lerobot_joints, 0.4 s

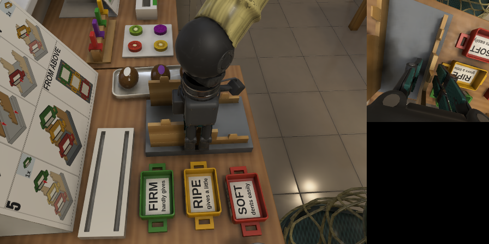R joints 148 23 34 120 -45 -52 42, 608 -94 837, 0 2 -100, -21 98 2, 36. Torso joints 394. Base. Camera 594 229 1339, 7 -57 -82, -99 -15 2
{"j1.pos": 147.9, "j2.pos": 22.9, "j3.pos": 34.5, "j4.pos": 119.7, "j5.pos": -45.3, "j6.pos": -51.9, "j7.pos": 41.7, "grip.pos": 32, "t1.pos": 394.3, "forward.pos": 0.0, "left.pos": 0.0, "turn_left.pos": 0.0}

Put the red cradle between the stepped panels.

{"j1.pos": 151.9, "j2.pos": 25.3, "j3.pos": 38.2, "j4.pos": 116.9, "j5.pos": -41.4, "j6.pos": -60.2, "j7.pos": 38.0, "grip.pos": 32, "t1.pos": 394.5, "forward.pos": -0.2, "left.pos": 0.0, "turn_left.pos": 0.0}
